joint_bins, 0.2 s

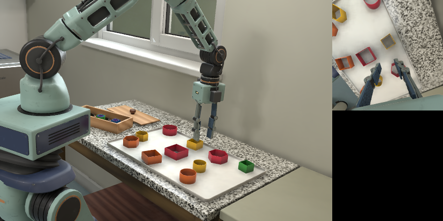R joints 55 45 23 95 -22 45 -81, 442 -326 91, 0 2 -100, 85 -52 -1, 47. Torso joints 372. Base. Camera -702 -750 557, 85 43 -31, 47 -88 6

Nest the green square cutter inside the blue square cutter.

139 139 128 105 127 139 108 87 128 128 128 128
